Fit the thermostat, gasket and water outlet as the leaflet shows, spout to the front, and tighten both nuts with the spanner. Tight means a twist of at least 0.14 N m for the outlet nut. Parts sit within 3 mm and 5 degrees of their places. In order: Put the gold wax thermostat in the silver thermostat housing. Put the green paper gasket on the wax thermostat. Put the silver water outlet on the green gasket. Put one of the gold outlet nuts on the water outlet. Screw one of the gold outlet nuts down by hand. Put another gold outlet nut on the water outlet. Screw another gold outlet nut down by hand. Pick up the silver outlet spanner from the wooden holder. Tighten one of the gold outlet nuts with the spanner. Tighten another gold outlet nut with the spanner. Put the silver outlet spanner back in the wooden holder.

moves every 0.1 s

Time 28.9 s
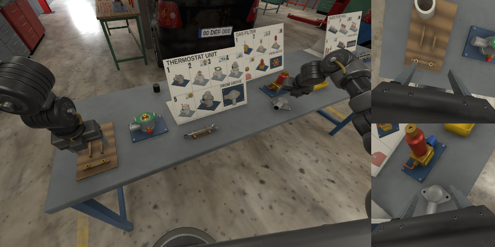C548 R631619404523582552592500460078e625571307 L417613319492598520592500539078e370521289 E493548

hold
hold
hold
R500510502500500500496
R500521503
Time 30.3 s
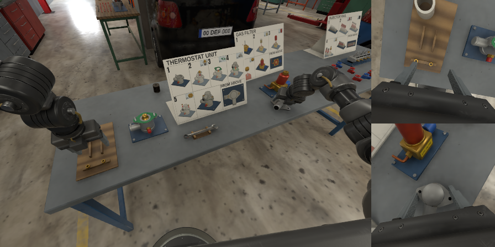C548 R631633405523582553592500460074e624577306 L417613319492598519592500538078e370521289 E493548

hold
R500500500500500500466
hold
hold
hold
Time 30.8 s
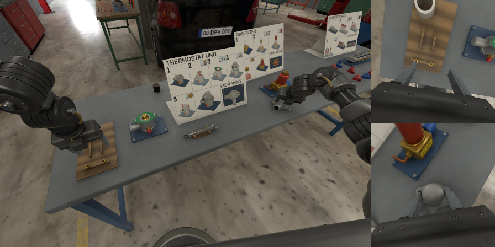C548 R631633405523582553592500460051e624577306 L417613319492598519592500538078e370521289 E493548

hold
hold
R500497500
R500487500
R499473500500499500500
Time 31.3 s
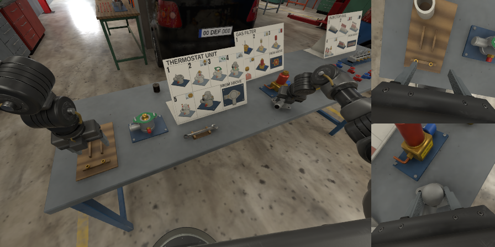C548 R631630405523582553592500460051e624577306 L417613319492598519592500538078e370521289 E493548

R497460499500498500500
R493454497500496500500
R484454493500494500500
R474459490500493500500
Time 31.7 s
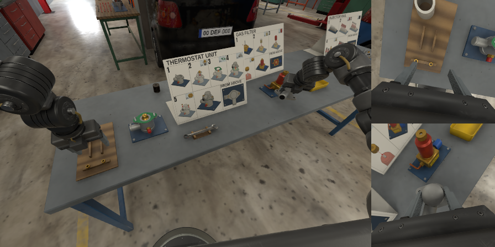C548 R627612403519582554594500466051e626569307 L417613319492598519592500538078e370521289 E493548

R463470486500491500500e504486499
R453480483500490500500e505484498
R448491480499489500500e506484497
R445497479499488501500e503484499
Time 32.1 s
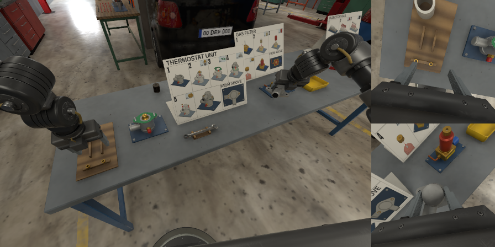C548 R608605396512581557598499480051e628563306 L417613319492598519592500538078e370521289 E493548

R445500478499488501500e503484499
R445500479499489501500e499483503
R444500479499489500500e495479507
R444501478499488500500e492478508 Le500501500
